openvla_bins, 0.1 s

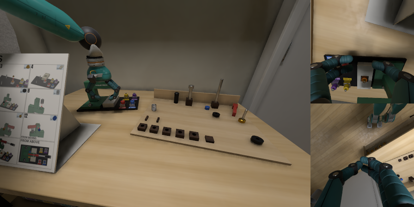R 353 -29 -99, 0 90 44, -80 -27 54, 0, tips 0 -7 145, 12 3 146, -12 3 146. L -226 -19 474, 0 87 49, -100 4 -6, 39, tips 0 29 130, 12 -27 131, -12 -27 130. Base. Head 37 26. Camera 267, 0 -90 -44

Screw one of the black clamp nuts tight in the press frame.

128 128 128 128 128 128 0 128 128 128 128 128 128 128 128 128 146 131 122 128 139 134 79 128 128 128 128 128 128 128 128 128 128 128 128 128 128
